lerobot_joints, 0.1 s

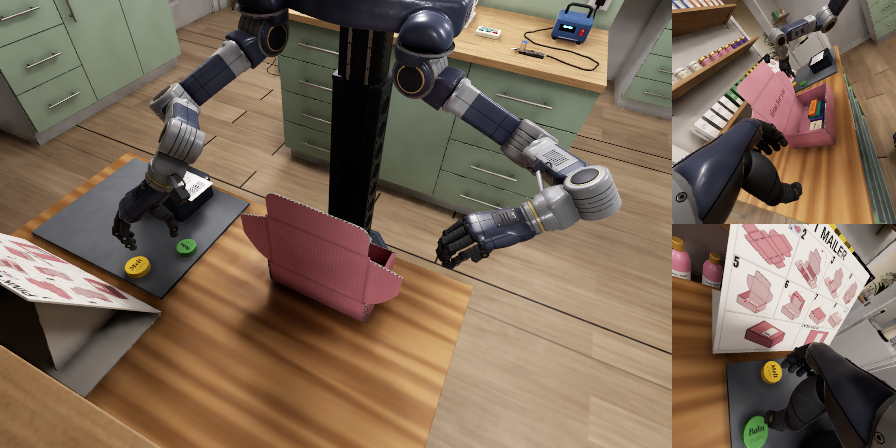R joints 18 69 -63 72 23 -100 76, 627 -162 956, -1 0 -100, 75 -66 -1, 68, tips 15 5 124, 21 88 126, 4 88 125, -13 89 121, -28 91 109. L joints 84 72 -61 71 114 -97 -71, 427 433 1022, 13 -23 -96, -46 85 -26, 58, tips 15 -10 125, 21 -83 125, 4 -84 125, -13 -84 121, -28 -86 109. Torso joints 566. Base. Camera 968 405 1609, -63 -27 -73, -43 90 4
{"right_j1.pos": 18.0, "right_j2.pos": 69.1, "right_j3.pos": -63.5, "right_j4.pos": 71.6, "right_j5.pos": 23.5, "right_j6.pos": -100.3, "right_j7.pos": 76.4, "right_grip.pos": 71, "right_thumb_x.pos": 15.3, "right_thumb_y.pos": 5.3, "right_thumb_z.pos": 124.4, "right_index_x.pos": 20.7, "right_index_y.pos": 88.2, "right_index_z.pos": 125.8, "right_middle_x.pos": 4.2, "right_middle_y.pos": 88.4, "right_middle_z.pos": 125.4, "right_ring_x.pos": -12.6, "right_ring_y.pos": 89.2, "right_ring_z.pos": 121.5, "right_little_x.pos": -27.8, "right_little_y.pos": 90.6, "right_little_z.pos": 108.8, "left_j1.pos": 83.8, "left_j2.pos": 71.9, "left_j3.pos": -61.0, "left_j4.pos": 71.0, "left_j5.pos": 114.4, "left_j6.pos": -97.1, "left_j7.pos": -70.8, "left_grip.pos": 60, "left_thumb_x.pos": 15.4, "left_thumb_y.pos": -10.5, "left_thumb_z.pos": 124.6, "left_index_x.pos": 21.0, "left_index_y.pos": -83.0, "left_index_z.pos": 125.2, "left_middle_x.pos": 3.9, "left_middle_y.pos": -83.8, "left_middle_z.pos": 125.4, "left_ring_x.pos": -12.9, "left_ring_y.pos": -84.3, "left_ring_z.pos": 121.4, "left_little_x.pos": -27.8, "left_little_y.pos": -85.8, "left_little_z.pos": 108.8, "t1.pos": 566.2, "forward.pos": 0.0, "left.pos": 0.0, "turn_left.pos": 0.0}

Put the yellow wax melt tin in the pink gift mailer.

{"right_j1.pos": 16.6, "right_j2.pos": 70.7, "right_j3.pos": -63.7, "right_j4.pos": 61.3, "right_j5.pos": 23.0, "right_j6.pos": -94.9, "right_j7.pos": 76.8, "right_grip.pos": 71, "right_thumb_x.pos": 15.4, "right_thumb_y.pos": 4.6, "right_thumb_z.pos": 124.2, "right_index_x.pos": 20.7, "right_index_y.pos": 88.1, "right_index_z.pos": 125.8, "right_middle_x.pos": 4.2, "right_middle_y.pos": 88.1, "right_middle_z.pos": 125.4, "right_ring_x.pos": -12.6, "right_ring_y.pos": 88.6, "right_ring_z.pos": 121.9, "right_little_x.pos": -27.7, "right_little_y.pos": 90.0, "right_little_z.pos": 109.3, "left_j1.pos": 83.8, "left_j2.pos": 71.9, "left_j3.pos": -61.0, "left_j4.pos": 71.0, "left_j5.pos": 114.4, "left_j6.pos": -97.1, "left_j7.pos": -70.8, "left_grip.pos": 60, "left_thumb_x.pos": 15.5, "left_thumb_y.pos": -10.3, "left_thumb_z.pos": 124.6, "left_index_x.pos": 20.9, "left_index_y.pos": -82.5, "left_index_z.pos": 125.2, "left_middle_x.pos": 3.8, "left_middle_y.pos": -83.7, "left_middle_z.pos": 125.3, "left_ring_x.pos": -12.9, "left_ring_y.pos": -84.1, "left_ring_z.pos": 121.3, "left_little_x.pos": -27.1, "left_little_y.pos": -86.1, "left_little_z.pos": 109.5, "t1.pos": 566.4, "forward.pos": -0.1, "left.pos": 0.2, "turn_left.pos": 0.0}
